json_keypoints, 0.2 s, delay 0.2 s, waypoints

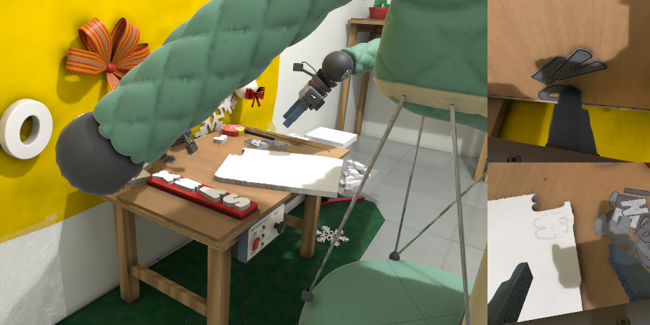R 517 -220 522, 52 33 -79, 53 -85 -1, 79. L 787 51 416, 60 -14 -79, 23 97 0, 0. Camera -75 787 827, 56 -75 -36, -79 -61 5
{"right": {"points": [454.7, -259.3, 617.1, 490.8, -177.8, 522.7, 543.1, -261.8, 522.0]}, "left": {"points": [714.7, 68.2, 510.8, 789.1, 60.7, 416.4, 784.5, 41.3, 416.4]}}

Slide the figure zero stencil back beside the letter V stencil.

{"right": {"points": [454.9, -259.2, 617.2, 490.9, -177.8, 522.7, 543.0, -261.9, 521.9]}, "left": {"points": [709.1, 78.5, 509.0, 783.3, 71.5, 414.4, 778.8, 52.0, 414.4]}}
